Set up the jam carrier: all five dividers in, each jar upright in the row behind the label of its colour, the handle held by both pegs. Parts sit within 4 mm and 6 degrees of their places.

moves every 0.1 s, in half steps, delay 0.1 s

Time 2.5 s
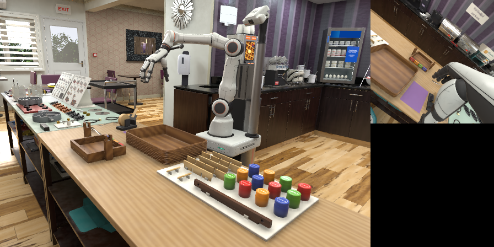C515 R459538645500600500428500431136t521484675i530648677m506649678r482650673l460647646e572488630

hold
hold
hold
Ri499500500m500495500
Ri496500500m500466495r500478502l501493503
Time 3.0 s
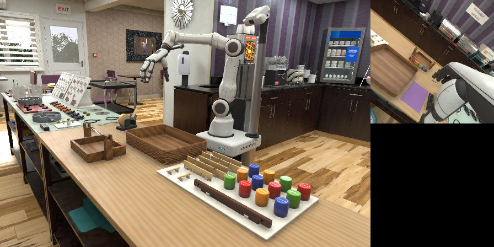C515 R459538644500600500428500431136t521485675i530648677m506648678r482650673l460647646e572488630

Ri494500500m501428470r500439488l503462509
Ri493500499m502429443r503414448l509419487
Rm503457441r503437427l509419448
Rm502485466l505455435
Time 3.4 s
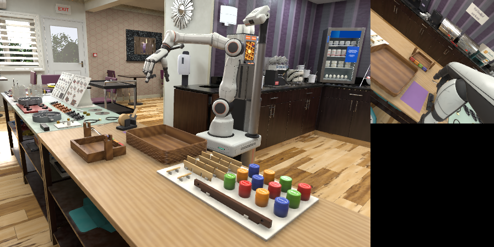C515 R459538644500600500428500431100t521484675i522644678m508566622r485559622l469562630e573488630

Rm501496489r501497478l501492460
Rm500498493l501503484
Rt500501500i499500500r501501493l501502493
R497500488t500507501i500495500
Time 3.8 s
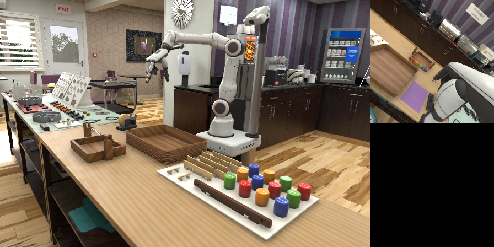C515 R459538644500600500428500431096t522485675i521643678m508562607r486556598l470555586e573488630

R494500471t500512501i500490500
R487498445t500515501i501489500
R481498420t500513500i500489499
R481498401t500513500i500489500
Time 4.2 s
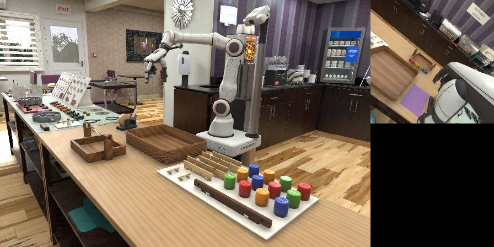C515 R456538633501600500428501431073t522501677i522629678m508562606r486557594l470556584e574488632

R483500393499502503500t500513500i500488500
R487498391498502504500t500512500i500487500
R490498389t500511500i500488500
R495498388t500510500i500488500
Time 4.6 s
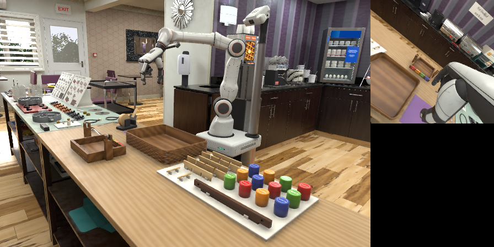C515 R453538610501600501427501432049t522517677i522613678m508562606r486557594l470556584e575489635

R498500386496502505500t500510500i500488500
R505498386t500509500i500488500
R511498388495502503500t500509500i500488500
R516498389t500510500i500488500
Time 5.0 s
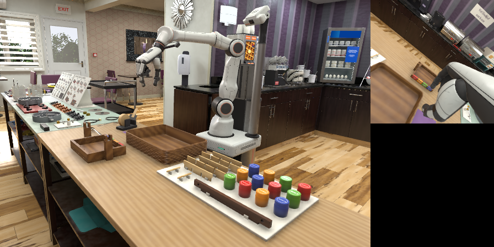C515 R454538585500600500426500433030t522529677i522598678m509561606r486557594l470556584e573488638

R522498390t500510500i500488500
R526500390495502503500t500511500i500494500
R533500390t500511500i500495500
R541500395497502502500t500500499
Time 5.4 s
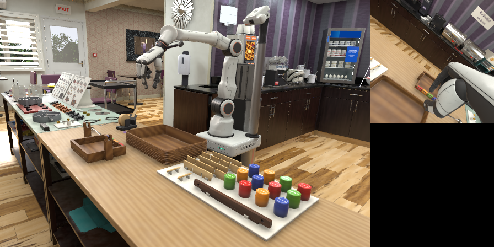C515 R459538561499600499425498434011t522542677i522588678m509562606r486557594l470556584e569488639

R546500396497502502500t500506498i501489497m500500497r500500498l500500499
R551502400t500503500i500499500m500500499r499500500l500500501
R558506403497502502500t500502501r500500501l500500501
R561512408497502502500t499501501m500500502r500500501
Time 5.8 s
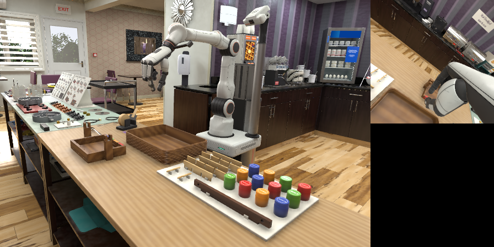C515 R470539539497600499424497435006t522546676i523584678m509562605r486557594l469556585e565488639

R567516410t500503499i500497499m500500501l501500500
R570518415496500500500t500503500i500501500
R573524420497502502500
R576532425
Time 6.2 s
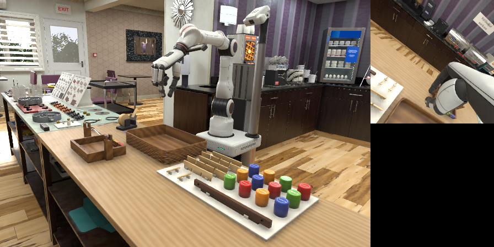C515 R485544520495600498423495436004t522548676i523584678m509562606r486557594l470556585e562488635

R577536431496500500500
R580544435
R578550440497500499500
R575560447
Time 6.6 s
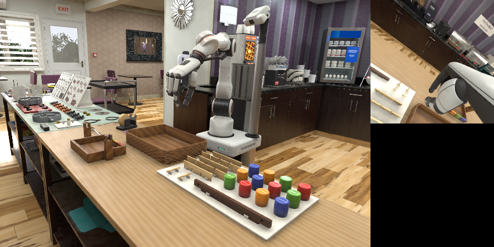C515 R502553505494600497423494437004t522548677i523585678m509562606r486557594l470556585e560488630

R571568451497502499500
R565576460
R561586465
R549590472498500501500
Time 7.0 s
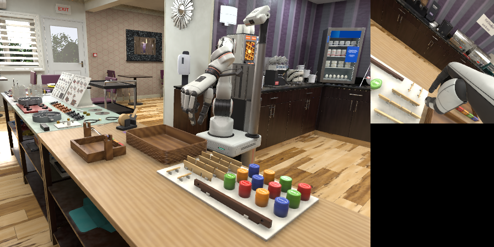C515 R517570495494600496422493438004t522548677i523585678m509562606r486557594l470556585e560488622

R540594480
R528592488
R517584494499502498500
R509568499
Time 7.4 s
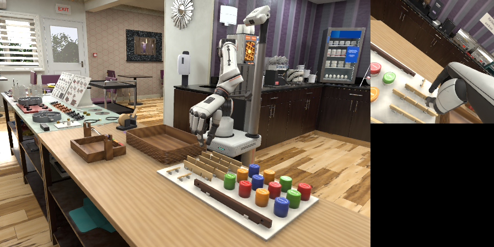C515 R523590491494600496421493439004t522548677i523585678m509562606r486557594l470556585e560490614

R504554500497500499500
R501538502
R500526504
R500514504
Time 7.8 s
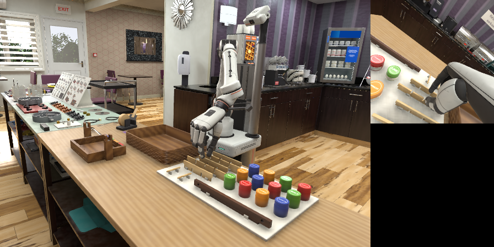C515 R524599491494600495421492439004t522548677i523585678m509562606r486557594l470556585e559491610

hold
hold
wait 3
R499496503
hold
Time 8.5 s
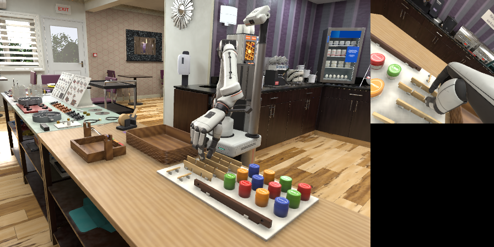C515 R524600491494600495421492439004t522548677i523585678m509562606r486557594l470556585e559491610

hold
hold
R499516503
R499534503
R499542503499502498500
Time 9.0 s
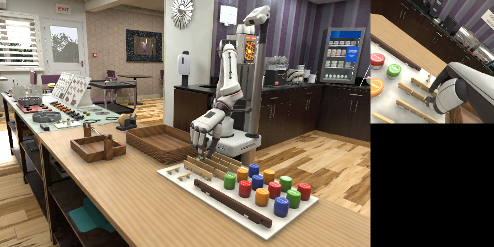C515 R524602491494600495421492439004t522548677i523585678m509562606r486557594l470556585e559492608

R499536503i499500500
R499524503t500504499i500496499m500500498r500500499l500500499
R498510501t500502500i500498500m500500499r499500500l500499500
R499504503t500504500i501496500r499500500l500500501
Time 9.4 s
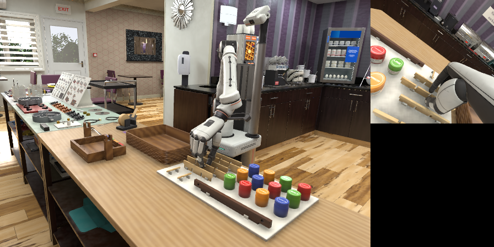C515 R524609491495600495421493439001t522550676i522582678m509562605r486557593l470556584e559493605

R499504503i500497501m500500501l500500501
Rt499504500i500496500
Rt499504500i500495500r501500500
Rt500504500i501494500
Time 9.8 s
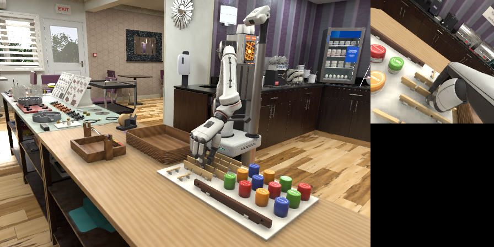C515 R524610491495600495421493439000t521554676i523579678m509562605r485557594l469555585e559493605

Rt501500500i500497500
Rt501505498i501493497m500500499r500500499l501500498
Rt501512496i502488495m500500495r500500496l501500496
Rt501519493i502488494
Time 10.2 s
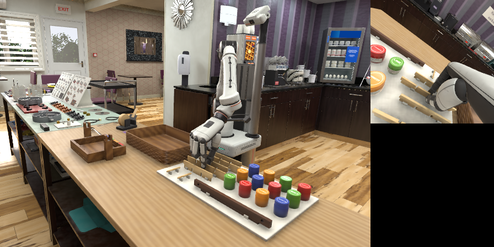C515 R524610491494600495421492439000t522553677i523574678m509562605r486557593l470555584e559493605

R501494502m500500495r500500496l501501496
R502488503m500500496r500500496l501501496
R501476502t502514496i503485494m500500496r500500496
R499468503t501512496m500500496r499501496l500501497
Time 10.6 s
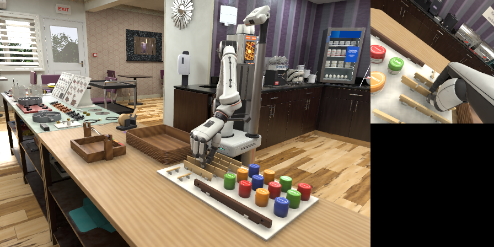C515 R524609491494600495421492440000t521557675i523577678m509562598r486557587l470556579e559492606

R498460501m500500496r499501496l500501497
R498458501i502483494m500500496r500501496l500501497
R501464502m500500496r500501496l500501497
R499474503t502512496m500501496l500501497
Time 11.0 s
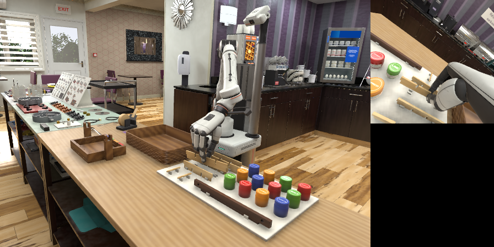C515 R524601491494600495421492439000t521557675i523577678m509562593r486558583l470558575e559491610

R499486503r499502498l500501498
hold
hold
R500476500t502513496m500501499r500502499
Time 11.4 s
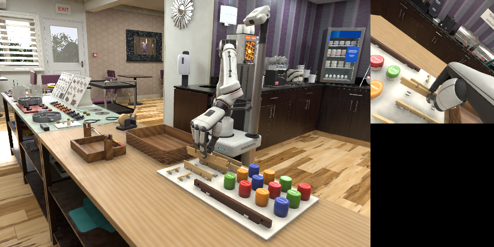C515 R524598491494600495421493439000t521557676i523576678m509563590r486559580l469559572e559491611

R498450501
R499416503
R491400505
R453414519
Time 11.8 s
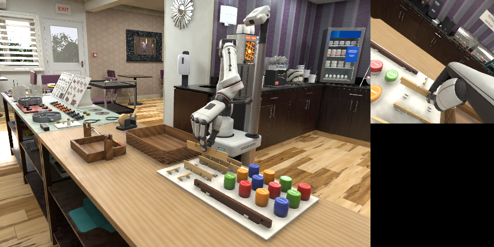C515 R524586491494600494421492440000t521557676i523576678m509564589r486561579l469559572e560489617

R407448536
R382478545
R377490548
R377498548499502503500
